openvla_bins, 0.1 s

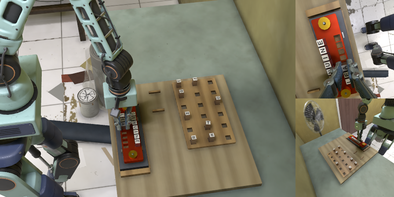R -80 82 1319, 1 62 78, -99 12 -8, 14. Base. Camera 1162, 0 -62 -78

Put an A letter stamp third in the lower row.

128 128 128 128 128 128 53 128 128 128
